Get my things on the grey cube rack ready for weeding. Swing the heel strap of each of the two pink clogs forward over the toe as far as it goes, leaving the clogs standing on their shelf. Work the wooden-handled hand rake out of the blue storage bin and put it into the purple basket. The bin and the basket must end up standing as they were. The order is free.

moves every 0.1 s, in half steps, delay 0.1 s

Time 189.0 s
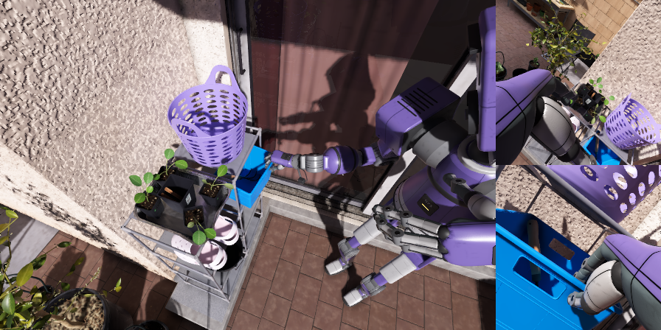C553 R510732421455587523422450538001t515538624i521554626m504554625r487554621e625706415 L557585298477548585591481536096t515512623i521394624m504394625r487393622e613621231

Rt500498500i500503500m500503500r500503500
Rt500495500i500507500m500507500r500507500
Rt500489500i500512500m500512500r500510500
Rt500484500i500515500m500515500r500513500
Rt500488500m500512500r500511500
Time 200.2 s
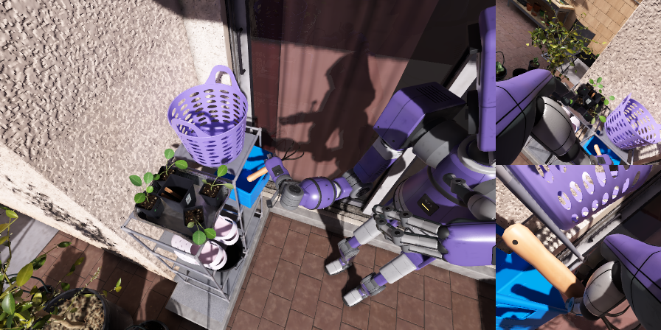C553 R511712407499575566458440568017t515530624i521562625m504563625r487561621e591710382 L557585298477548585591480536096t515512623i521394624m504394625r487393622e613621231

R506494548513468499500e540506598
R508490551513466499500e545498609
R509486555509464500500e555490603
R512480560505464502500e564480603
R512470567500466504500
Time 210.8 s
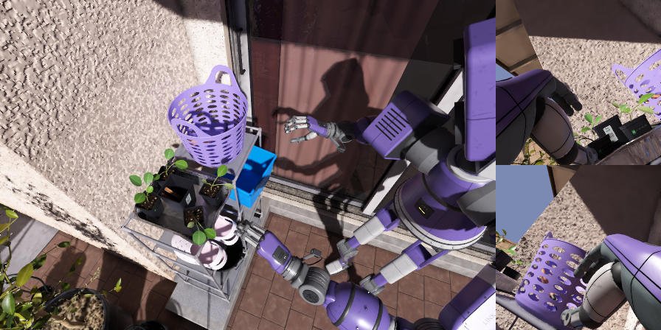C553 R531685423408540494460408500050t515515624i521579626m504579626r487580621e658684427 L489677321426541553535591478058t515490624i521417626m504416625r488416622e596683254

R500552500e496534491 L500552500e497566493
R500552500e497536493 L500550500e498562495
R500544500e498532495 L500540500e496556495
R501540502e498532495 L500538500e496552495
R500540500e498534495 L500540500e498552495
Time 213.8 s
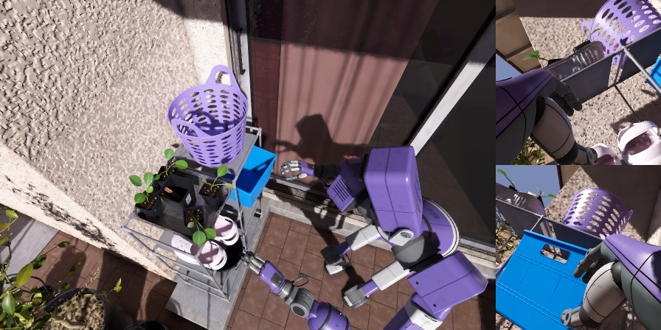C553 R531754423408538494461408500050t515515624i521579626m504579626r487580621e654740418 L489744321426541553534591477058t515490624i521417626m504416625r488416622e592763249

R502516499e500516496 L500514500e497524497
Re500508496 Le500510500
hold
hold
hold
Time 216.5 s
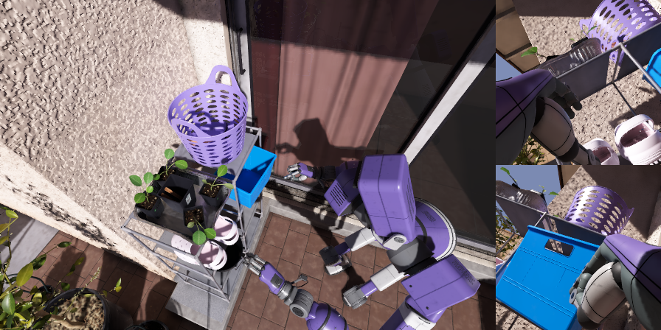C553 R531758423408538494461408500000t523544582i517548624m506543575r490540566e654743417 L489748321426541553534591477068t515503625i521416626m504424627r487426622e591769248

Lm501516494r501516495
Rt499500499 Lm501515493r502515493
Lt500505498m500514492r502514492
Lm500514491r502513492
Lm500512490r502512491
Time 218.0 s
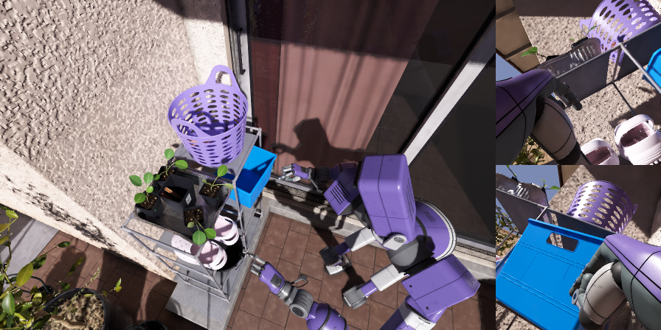C553 R522759423407538495462407500000t522544581i518547624m506543575r490540566e647753419 L489748321426541553534591477066t516524618i521416626m506470588r491474582e591769248

R459504505 Lm500499495r500499495
R469502509 Lm500499495r500498495
R474502511 Lm500498495r500498496
R474500510 Lm500498496r500498496
R474500511 Lm500498496r500498496
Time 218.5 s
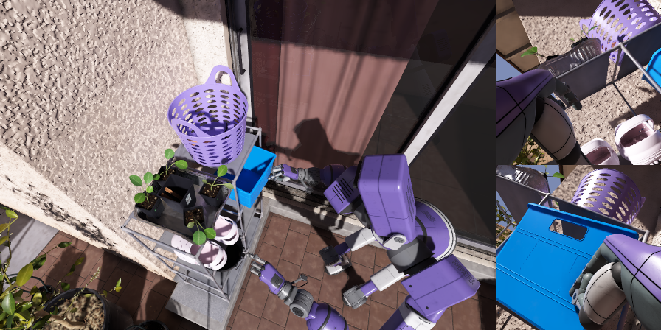C553 R511760425407538498462407499000t522544581i518546624m506543575r490540566e637762422 L489748321426541553534591477067t516524618i521416626m505468580r491471574e591769248

R476500511 Lr500498496
R476500511 Lr499497496
R474500510
R474500510
R476500511 Lr500500499
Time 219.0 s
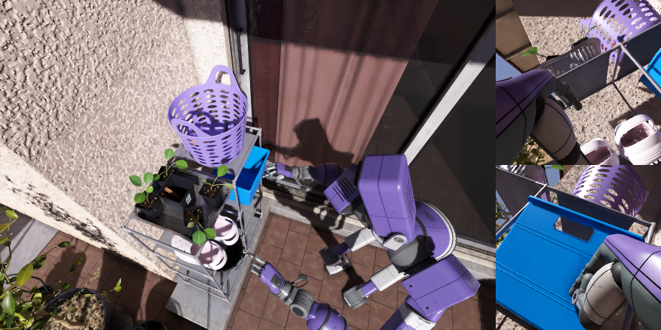C553 R504760428407538498462407500000t522544581i518546624m506543575r490540566e630765425 L489748321426541553534591477069t516524618i521416626m505466576r491467568e591769248

R493500503
R516500493
R531498471
R532496449
R517494426 L500500500
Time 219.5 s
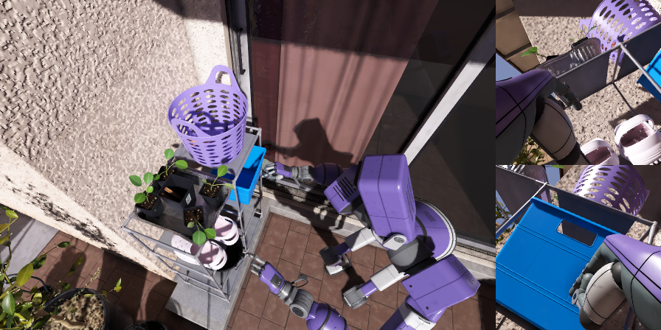C553 R503760428407538498462407500000t522544581i518546624m506543575r490540566e631766424 L489748321426541553534591477069t516524618i521416626m505466576r491467567e591769248

R500492412501500502500
R486492405 L498508505501504502500
R474496404499496503500 L494522516502508504500
R467500403500494504500 L486540528502514505500
R466502404500494504500 L479554540505518506500
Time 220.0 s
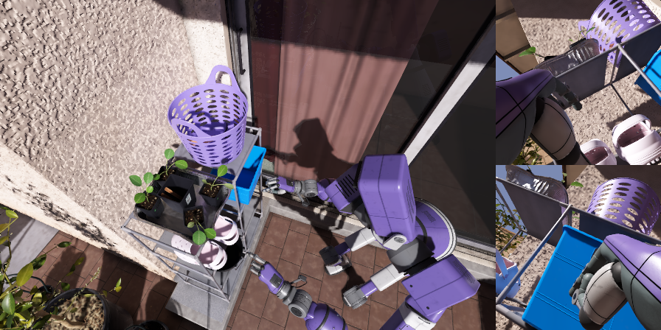C553 R503758403407536498464407500000t522544581i518546624m506543575r490540566e629778407 L489750323427540556532592477069t516524618i521416626m505466576r491467567e590768248

R466502405500494504500 L478560543506520508500
R467504407500494504500 L479560542506520508500
R468504405500494504500 L483552536502518505500
R471504406500494504500 L487538525502514504500
R473504411e467516445 L491522515502508504500
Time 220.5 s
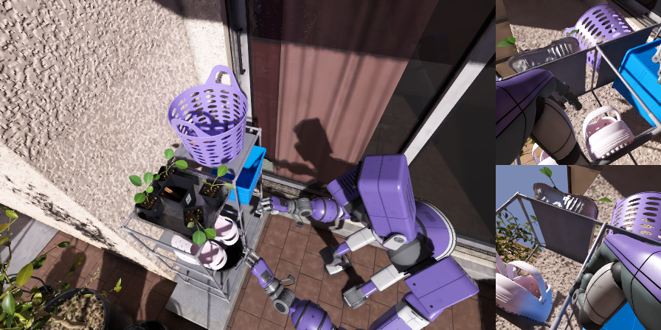C553 R494759377405532494468405498000t522544581i518546624m506543575r490540566e617789388 L484764334435532569522595476069t516524618i521416626m505466576r491467567e579764254

R478502422499496503500 L497510508501504502500
R482502440499496503500
R487502456499496503500 L500498500
R493502475
R498502490
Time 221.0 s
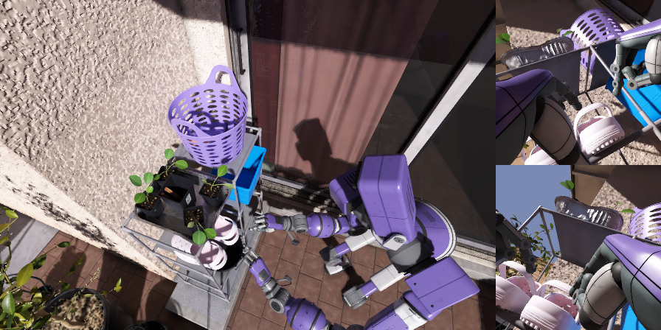C553 R488760358405529490471404498000t522544581i518546624m506543575r490540566e610792375 L483767336438530572519595476069t516524618i521416626m505466576r491467567e577763257

R499500498
hold
hold
hold
L490504511
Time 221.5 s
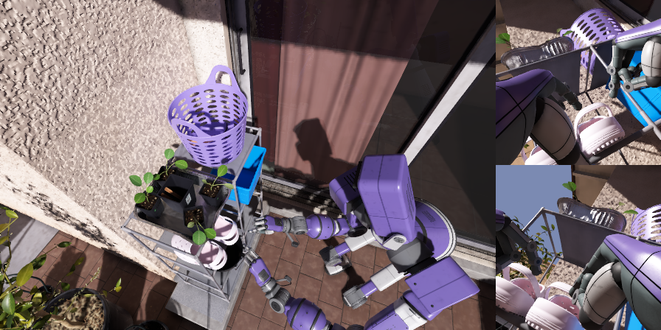C553 R488760357405529490471404498000t522544581i518546624m506543575r490540566e610792374 L483767336438530572519595476069t516524618i521416626m505466576r491467567e577763257

L478508525502500499500
L470510535
R498500501 L466512537
R486502502 L465510535499498498500
R471504504502500499500 L469506534497498497500
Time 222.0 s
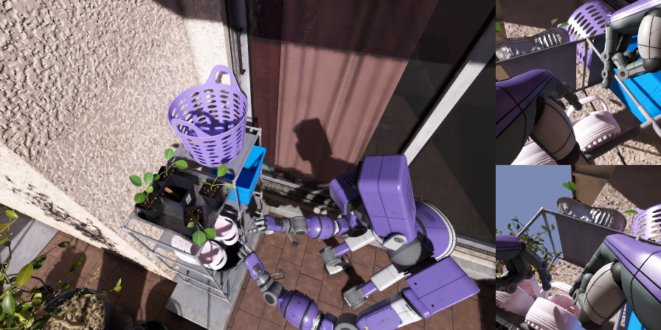C553 R487760357405529490471404498000t522544581i518546624m506543575r490540566e610792374 L476770344438530572520595477069t516524618i521416626m505466576r491467567e571762266

R462504504e459510516 L472508530493498494500
R460504505 L475510527492500493500
R460504505 L480514524491500491500
R461504506501500497500 L487514519490500492500e483478512
R465500505502500495500e460502522 L492518512490500492500
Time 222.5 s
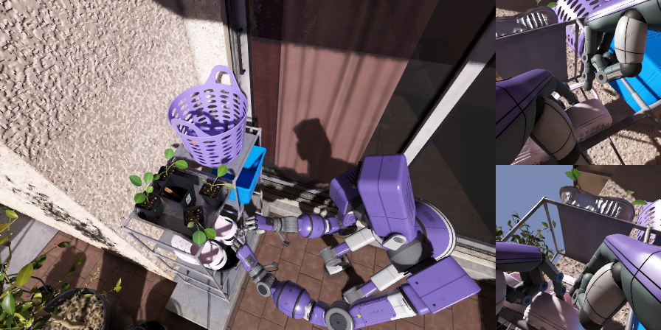C553 R477761358405530490470405497000t522544581i518546624m506543575r490540566e600794377 L470773351440538570526592472069t516524618i521416626m505466576r491467567e565758276

R469494505502500495500e461502531 L494518507490500493500
R478486505501500493500e464500538 L498520505492500493500
R485478507500500489500 L500520504493500494500
R486472508500502485500i500502501 Li500506500m501499500
R484466507501502482500i499505502 L498512501497498497500i500512500
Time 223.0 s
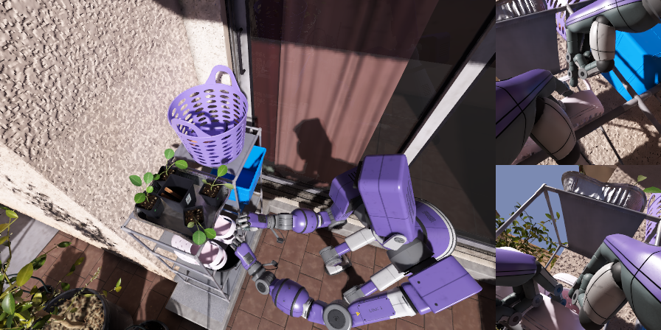C553 R471758360408537491463407496000t521543581i518543623m506543575r490540566e590794385 L469776353442546567530589466072t516524618i521409625m506466576r491467567e563755276

R477462508503506477500i499507502 Li501517500m501499501
R471458509502510471500i499506502 Lm500499501
R462460508502512466500i498509503 Lm499500502
R455464507502512464500i498510503 L502512499i500514500m498500502
R449470508502514464500i498511504 L503510497494500496500m498500503
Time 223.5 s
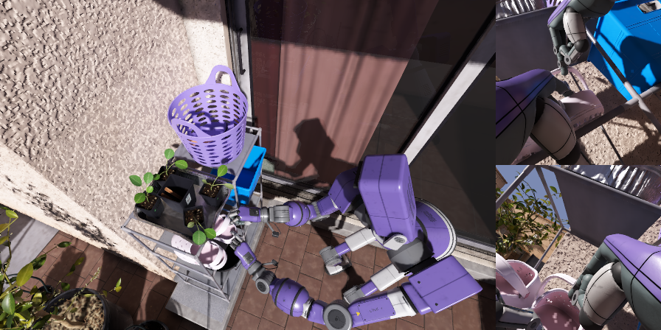C553 R464749362419559498441419499000t521543581i518543623m506543575r490540566e569790393 L469776353442547567531589466071t516525618i521412625m506466576r491467567e563755276

R444476507502514464500i498511503 L504508494490502493500
R441482509500514465500 L507506492490502493500m500499501
R439492510499512468500i498508502e419448475 L507506492490500493500m501499498
R441502511499510474500i498508503 L507506490490500493500
R447508513499510478500 L508504490490500493500m501500498
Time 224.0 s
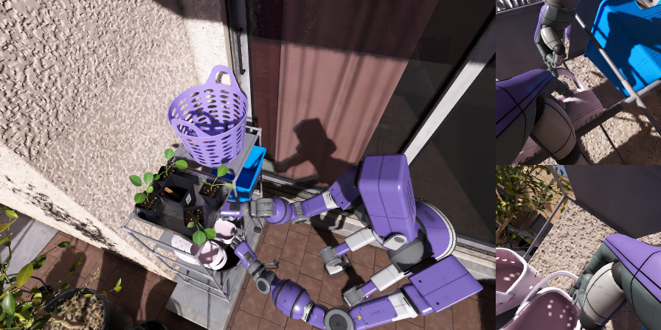C553 R451744365441581506420441508000t521543581i518545624m506543575r490540566e543778385 L470776352445555563537584460071t516525618i521413624m505465577r491467567e563753272

R453514512499508483500i498509503 L508502490491500495500
R456518513498506486500i498509503 L508502490491500495500m500501500
R464518512498502490500 L508502490490502493500
R467518510499502494500 L510502489490502493500
R471518509500500496500i499506501
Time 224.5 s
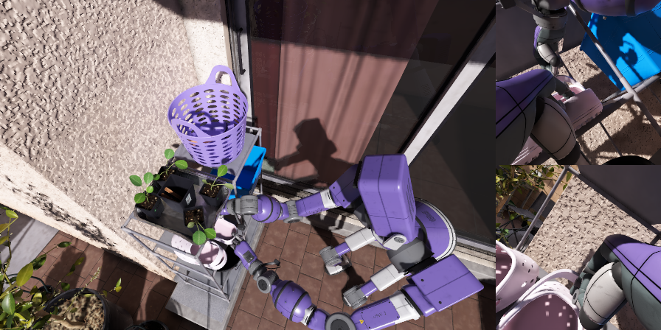C553 R441748369452588507413452513000t522544580i517548625m506543575r490540566e534770383 L471775350449563558542577453070t516525618i521414625m505466576r491467567e562747267

R474518510500500496500i499505502
R475516509
R477514508499500498500i498508503
R485510505499500498500i498507503
hold
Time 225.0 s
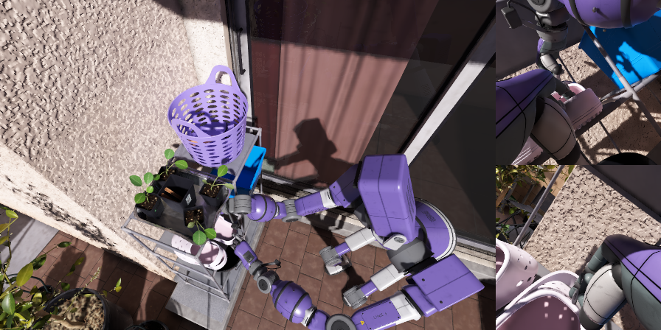C553 R436751371455589507412454514000t522544580i518544623m506543575r490540566e533768383 L471775349450565557543576452070t516525618i520414625m505466576r491467567e561746266

Ri498510503
Ri497512504
Ri497513505
R504502498500500500500i497514505
R515494493501500502500i497514504 L504504498
R519484489500500504500i497514503 L497498499504500505500
R524476489501500508500i498511502 L492492501508500507500
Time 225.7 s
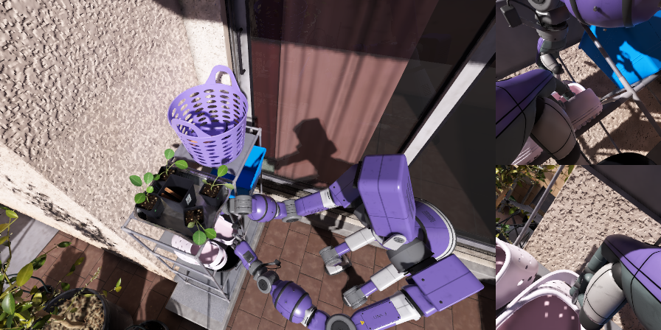C553 R437751371454589508412454514000t522544580i517547624m506543575r490540566e533769383 L471775349450565558543576452069t516525618i520415625m505466576r491467567e561745266

R540476486502496519500i498508502 L488486503510500508500
R557484481503492527500i500499500 L489478500511500510500
R571492477503492531500i501494499 L492468497513500514500m501499501
R576500475504490533500 L497462493515500515500
R575506471502488534500i501496499 L513466481515500515500
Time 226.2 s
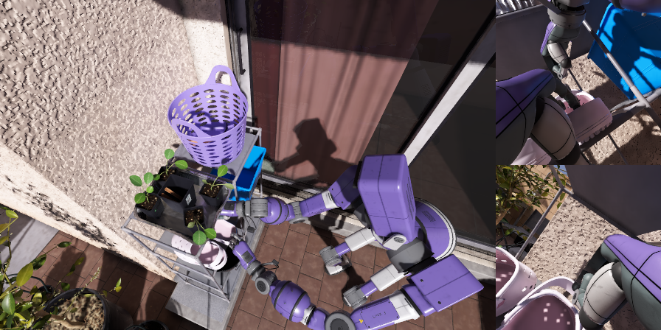C553 R449745366438578507423437509000t522544580i516557627m506543575r490540566e543778385 L469769350445555563536584459064t516524618i521425625m506466576r491467567e562749268

R570508466500488535500i501496499 L529474467515500515500
R566512457500486535500i501496499 L543482450517500514500m499500499
R561514451500486535500i500496499e591534507 L550492440516498512500
R555516447500486533500i500497499e579524515 L531502431511492510500
R553518441500484533500e572516518 L506510425508486507500
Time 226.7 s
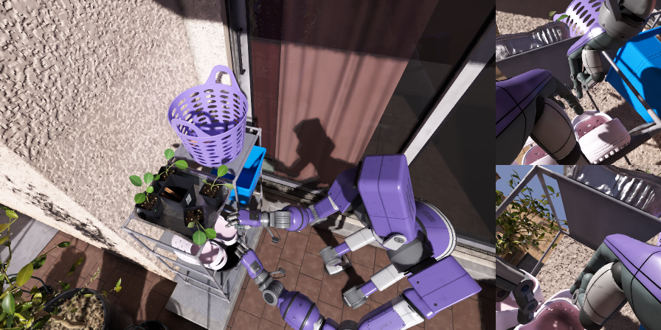C553 R467746356416554500446416501000t522544580i517550625m506543575r490540566e567790388 L477762340438538569525593472064t516524618i521426625m506465576r491467567e571757259

R544526436499484531500e563510509 L487514422504484505500
R536536433499486527500e552508494 L481516423503482501500
R516544434499490518500e529506482 L478516427501480502500
R496548443499494507500e499502483 L480516437501482502500
R488542455e482498495 L483512448501486502500
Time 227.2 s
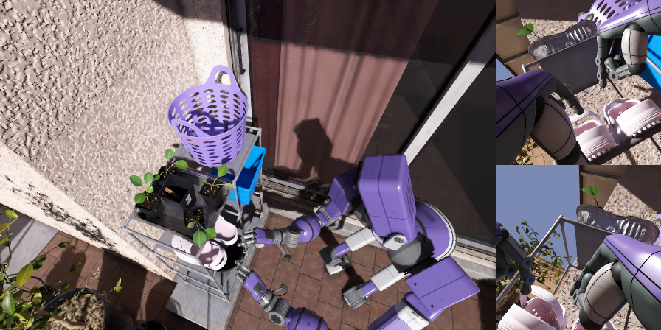C553 R477753338406531488470405496000t522544580i517548624m506543575r490540566e583793388 L474765319427532560525595480064t516524618i521426625m505465576r491467567e579762253

R489528470e476496506 L488508464503490501500
R494512487501500502500e483498506 L494504483
Re495500504
R500500500
L500498500
